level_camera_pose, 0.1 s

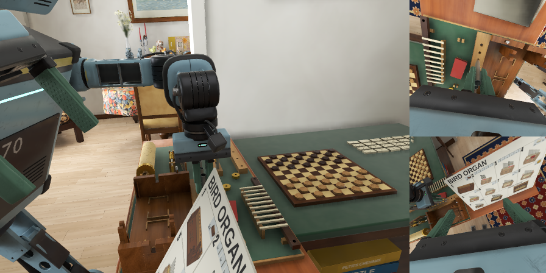R -144 88 227, 50 87 7, -5 11 -99, 110. L -17 301 491, 1 100 0, -99 1 -14, 12. Base. Camera 453, -2 36 93, 100 5 0
R464522307550587507495511401110 L496575373501600500401501486012 B500500500

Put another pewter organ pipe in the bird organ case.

L496576373501600500401501486000
